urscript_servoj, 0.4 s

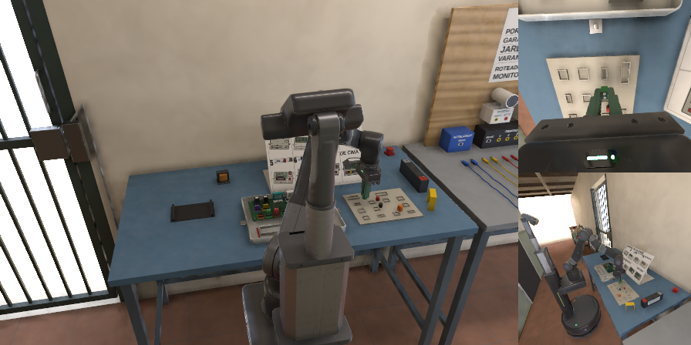R joints 37 46 74 0 60 49, 468 -395 877, 0 0 -100, 100 6 0, 12. Torso joints 410. Base. Camera -721 185 1771, 84 -12 -53, -16 -99 -3
servoj([0.6545, 0.8039, 1.2898, 0.0029, 1.0436, 0.8532])
rq_move(228)
set_torso([0.410])
set_base([0.000, 0.000, 0.0000])

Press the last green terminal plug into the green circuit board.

servoj([0.5101, 0.6452, 1.4755, 0.0008, 1.0166, 1.0133])
rq_move(255)
